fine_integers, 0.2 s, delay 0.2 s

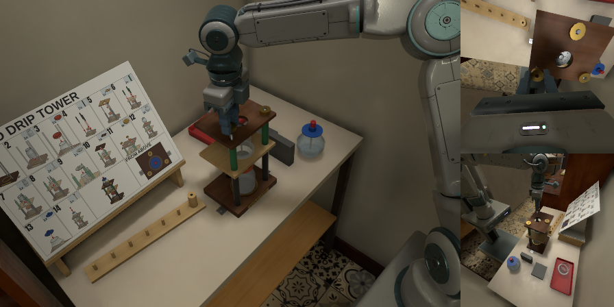R 566 63 310, 0 0 -100, 30 -96 0, 26. Camera 88 473 844, 54 -46 -70, -69 -72 -7
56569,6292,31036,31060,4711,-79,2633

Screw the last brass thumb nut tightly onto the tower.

56484,6261,30693,31066,4713,-56,94
